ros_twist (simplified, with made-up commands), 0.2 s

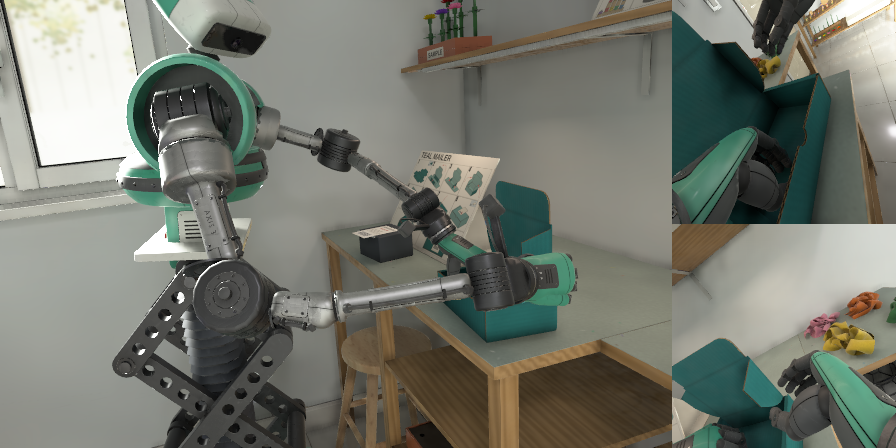R 552 -270 137, 20 91 -36, 98 -20 3, 29, tips 15 27 124, 21 71 125, 4 70 125, -13 70 122, -28 71 110. L 508 -89 18, 3 -2 -100, -74 68 -3, 17, tips 16 -31 124, 21 -63 125, 4 -64 125, -12 -63 122, -28 -66 109. Base. Camera 180 -1002 422, 7 97 -23, 99 -9 -9

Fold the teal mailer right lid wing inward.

right_twist: {linear: {x: -0.179, y: 0.012, z: -0.005}, angular: {x: -0.90, y: 0.13, z: 0.09}}
right_gripper: {position: 0.034}
right_thumb: {thumb_x: -0.001, thumb_y: -0.006, thumb_z: 0.000}
right_index: {index_x: 0.000, index_y: 0.007, index_z: 0.000}
right_middle: {middle_x: 0.000, middle_y: 0.005, middle_z: 0.001}
right_ring: {ring_x: 0.000, ring_y: 0.009, ring_z: 0.000}
right_little: {little_x: 0.001, little_y: 0.006, little_z: 0.000}
left_twist: {linear: {x: 0.015, y: 0.005, z: 0.111}, angular: {x: 0.00, y: -0.01, z: 0.02}}
left_gripper: {position: 0.022}
left_thumb: {thumb_x: -0.006, thumb_y: 0.001, thumb_z: 0.000}
left_index: {index_x: 0.000, index_y: 0.000, index_z: 0.000}
left_middle: {middle_x: 0.000, middle_y: 0.000, middle_z: 0.000}
left_ring: {ring_x: 0.000, ring_y: 0.000, ring_z: 0.000}
left_little: {little_x: 0.000, little_y: 0.000, little_z: 0.000}
cmd_vel: {linear: {x: 0.000, y: 0.000}, angular: {z: 0.00}}
